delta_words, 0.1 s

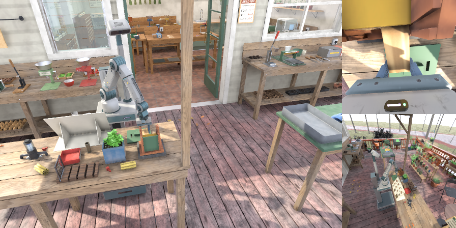R -230 959 1357, 0 100 -1, -98 -1 -20, 50. Base. Camera 1034, -1 51 86, 100 3 0

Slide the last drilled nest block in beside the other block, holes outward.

R right 1 near 6 tipaway 0 close 10 B500500500
